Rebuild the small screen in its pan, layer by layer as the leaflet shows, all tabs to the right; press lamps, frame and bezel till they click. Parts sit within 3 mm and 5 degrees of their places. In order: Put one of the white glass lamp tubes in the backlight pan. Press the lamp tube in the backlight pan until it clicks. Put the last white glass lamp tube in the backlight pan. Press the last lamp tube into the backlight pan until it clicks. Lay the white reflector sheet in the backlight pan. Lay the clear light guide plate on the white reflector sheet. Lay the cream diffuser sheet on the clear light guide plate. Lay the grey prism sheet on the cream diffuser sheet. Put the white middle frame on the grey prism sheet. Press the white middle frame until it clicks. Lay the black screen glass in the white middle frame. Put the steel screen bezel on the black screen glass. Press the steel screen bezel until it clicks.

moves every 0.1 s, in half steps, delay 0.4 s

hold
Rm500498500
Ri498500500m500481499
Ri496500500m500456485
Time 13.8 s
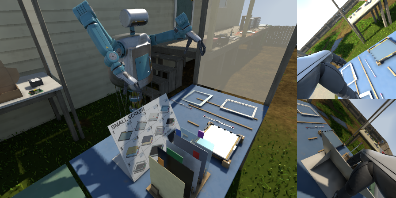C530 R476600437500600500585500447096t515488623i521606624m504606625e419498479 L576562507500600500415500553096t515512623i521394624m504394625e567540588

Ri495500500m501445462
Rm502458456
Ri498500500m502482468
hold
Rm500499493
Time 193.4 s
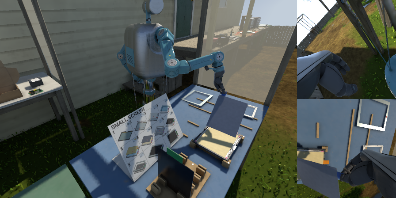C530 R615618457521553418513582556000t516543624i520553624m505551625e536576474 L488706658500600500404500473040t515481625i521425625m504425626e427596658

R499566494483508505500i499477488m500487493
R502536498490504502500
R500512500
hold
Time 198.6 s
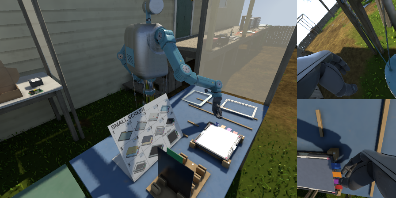C530 R617652455503522403502597522010t515534624i521559626m504559626e556588487 L488706658500600500404500473040t515481625i521425625m504425626e427596658

hold
Rt500495501i500507502m500497497
Rt499481503i498522503m501487485
Rt500465501i497537500m502482466
Rt500461498i495538497m502490458
Rt501470496i496526495m501499466
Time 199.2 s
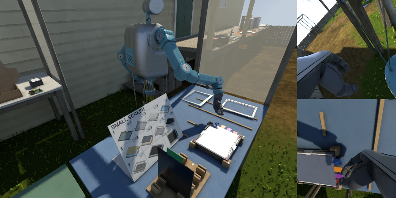C530 R618648455502522402502598522010t515534624i521559626m504559626e556587486 L488706658500600500404500473040t515481625i521425625m504425626e427596658

Ri497512497m500502482
hold
hold
R509482506510506498500t500507501i500497501
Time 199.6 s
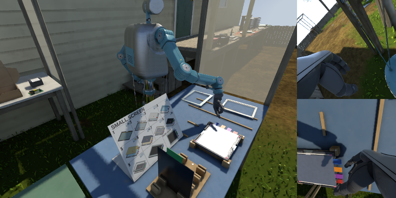C530 R618648455502522402502598522057t515498626i517599626m506542585e556587486 L488706658500600500404500473040t515481625i521425625m504425626e427596658

R519462515520510496500t500513502i500492502
R528448519525514493500t500515500i500489501
R531442523527518493500t500512495i500488500
R533438525531520492500t500510490i500489494
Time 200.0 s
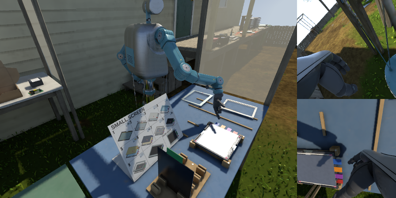C530 R618648456502523403502597523072t515488623i515606624m506544574e556586486 L488706658500600500404500473040t515481625i521425625m504425626e427596658

R533438525531518492500t501512483i500488486
R531438523531518492500t500510486i500488483
R531438523531520492500t500510491i501490488
R533438523531520492500t500503497i501497495
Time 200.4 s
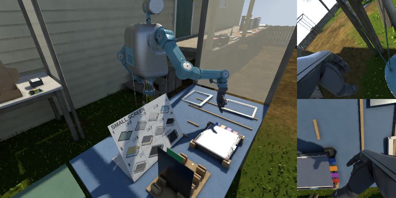C530 R624638460493541409510591540047t516506622i516592625m506544574e560583485 L488706658500600500404500473040t515481625i521425625m504425626e427596658

R532442521529518493500t500504499i500497499
R526450518525514493500t500501500
R519462513520512496500t500507499i501492498m501500498
R509480506510508498500t500501500i500499500m501500500
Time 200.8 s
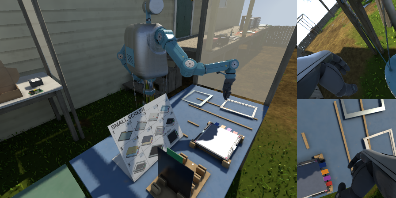C530 R630625466484562423522578558027t516518607i516576608m506544574e567579486 L488706658500600500404500473040t515481625i521425625m504425626e427596658

R505492503t501505499i501494498m500500499
R500500500500500500500t501498500i500501501m500500501
Rt500500499i500497500m499500500
Rt500497501i500503501m500500501 B501500500
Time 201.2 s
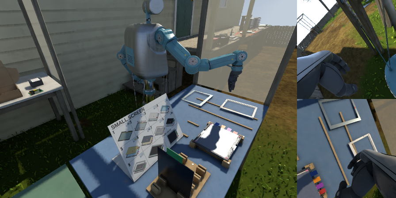C530 R635616470479575437531566568020t516522606i517572607m506544573e572576487 L488706658500600500404500473040t515481625i521425625m504425626e427596658

R500500500 B509498500
Rt500499501 B522495500
B532493500
B531494500
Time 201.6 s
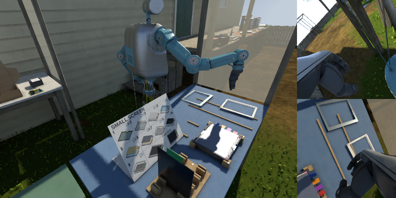C530 R635616470479575437531566568019t517523605i517570607m506543574e572576487 L488706658500600500404500473040t515481625i521425625m504425626e427596658

B519496500
hold
hold
hold
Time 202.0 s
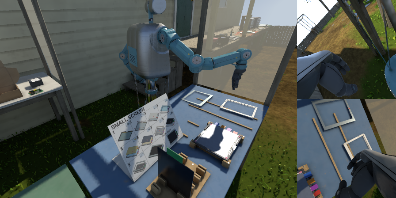C530 R645616473479575437531566568022t517521607i517573607m506544574e583576490 L498706660500600500404500473040t515481625i521425625m504425626e439597662

hold
hold
hold
hold
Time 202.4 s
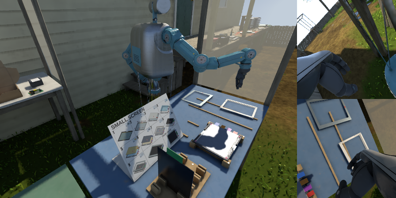C530 R647615474479575437532566568022t517522607i517573607m506544574e585576491 L501706661500600500404500473040t515481625i521425625m504425626e440596662

hold
hold
hold
R500508500e500504498 L500508500e499508494
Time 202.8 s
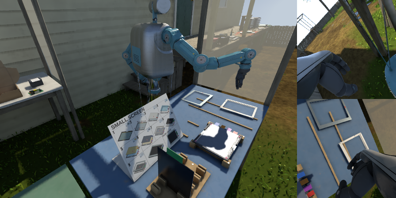C530 R647616474479575437531566568022t517522607i517573607m506544574e585576491 L501706661500600500404500473040t515481625i521425625m504425626e440596662

R500520500e499514496 L500520500e498518490
R500532500e499526494 L500530498e498530488
R500540500e499536496 L500540498e500538490
R500550500e499540496 L500552500e508546497
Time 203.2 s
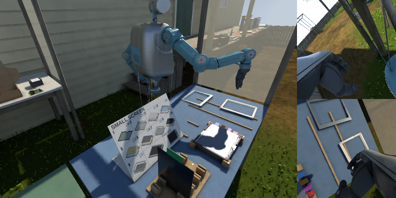C530 R648616474479575437531566568022t517522607i517573607m506544574e585576491 L501706661500600500404500473040t515481625i521425625m504425626e440597661

R500554500e500542498 L498554502e511548502
R500548500e500540498 L498548500e507544505
R500542500e500540498 L500542498e503540506
R500540500e502540498 L500542500e503540506
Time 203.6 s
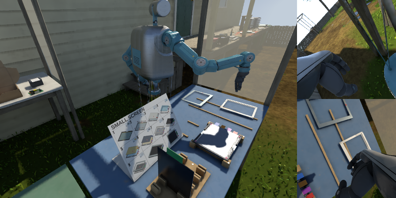C530 R648623474479575437531566568022t517522607i517573607m506544574e584583490 L501714661500600500404500473040t515481625i521425625m504425626e441605660

R500542500e502540498 L500542502e503540508
R500542500e502540498 L500542502e504540509
R500542500e502540498 L500542500e504540509
R500542500e502540498 L500542498e504540509
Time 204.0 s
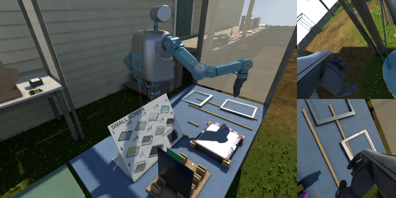C530 R648634474479575437531566568022t517522607i517573607m506544574e584592489 L501724661500600500404500473040t515481625i521425625m504425626e442614661

R500544500e502540498 L500542498e506540509
R500540500e502540500 L500540500e506538509
R500538500e502538500 L500540500e506536511
R500540500e502538498 L500540502e506538513
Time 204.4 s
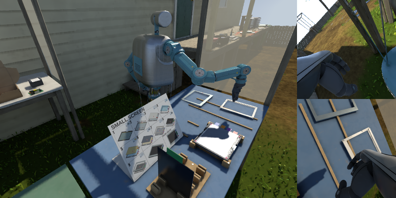C530 R648643474479575437531566568022t517522607i517573607m506544574e584601489 L501733661500600500404500473040t515481625i521425625m504425626e443623663

R500540500e502538498 L500540502e504538513
R500534500e502538498 L500534500e500534512
R500522500e502532498 L502522500e498526513
R500510500e500516498 L500510500e500512510
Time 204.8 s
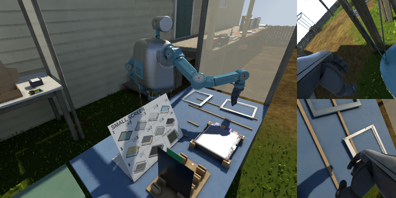C530 R648652474479575437531566568022t517522607i517573607m506544574e584609488 L501742661500600500404500473040t515481625i521425625m504425626e445631665

Le501504506
hold
hold
hold
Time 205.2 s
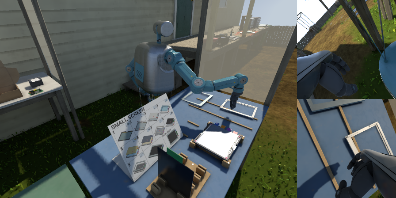C530 R648658474479575437531566568022t517522607i517573607m506544574e584615488 L501748661500600500404500473040t515481625i521425625m504425626e445637667

R510500512508506499500
R523498524517510495500
R534498532525514493500
R539500538529518493500
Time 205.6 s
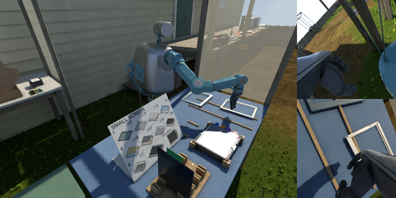C530 R648658474479575437531566568022t517522607i517573607m506544574e584615488 L501748661500600500404500473040t515481625i521425625m504425626e445637668

R539500536531518492500
R536502530531518492500
R531504523531518492500
R528506517531518492500
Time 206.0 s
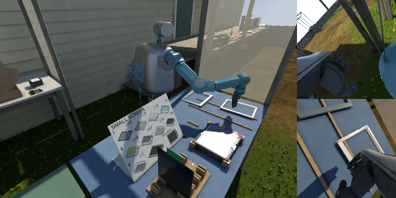C530 R654658481477585453541553574022t517522607i517573607m506544574e590615491 L501748661500600500404500473040t515481625i521425625m504425626e445637668

R524506510531518490500
R519506505531518490500
R514508501525516493500
R510508500519512494500
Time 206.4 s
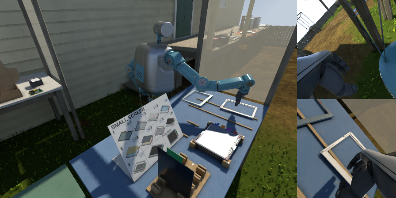C530 R661659487477594477554532578022t517522607i517573607m506544574e595615495 L501748661500600500404500473040t515481625i521425625m504425626e445637668

hold
R502500500504502499500
hold
hold
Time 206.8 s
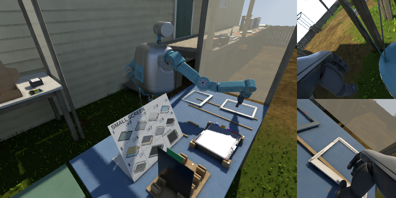C530 R664660489480598498564514576022t517522607i517573607m506544574e597615497 L501748661500600500404500473040t515481625i521425625m504425626e445637668

R499530496
R501556494500498498500
R501558496
R502544498
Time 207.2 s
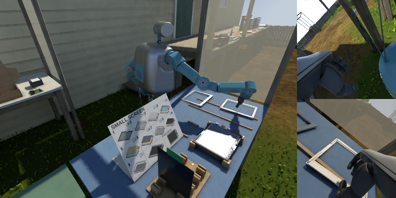C530 R665660489481598500565513575022t517522607i517573607m506544574e597615497 L501748661500600500404500473040t515481625i521425625m504425626e445637668

R502536500
R502532500
R500520500
hold
